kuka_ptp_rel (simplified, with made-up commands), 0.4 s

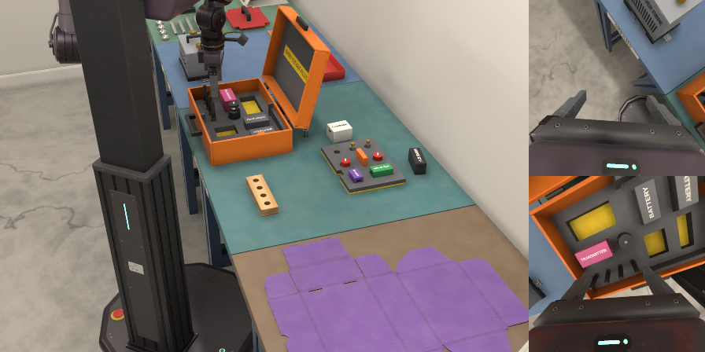R joints 60 16 -104 96 -70 -31 55, 314 -12 927, 1 0 -100, -92 -39 -1, 95. L joints -22 -9 38 119 -63 -68 26, 338 337 969, 34 0 -94, 0 -100 0, 110. Torso joints 943. Base. Camera -1229 -908 1817, 74 36 -57, 42 -91 -3

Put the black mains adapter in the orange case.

R: PTP_REL {A1 -4.08, A2 11.11, A3 -0.06, A4 9.84, A5 1.57, A6 -5.91, A7 13.78}
L: PTP_REL {A1 -0.04, A2 0.03, A3 -0.07, A4 -0.01, A5 0.11, A6 0.02, A7 -0.03}
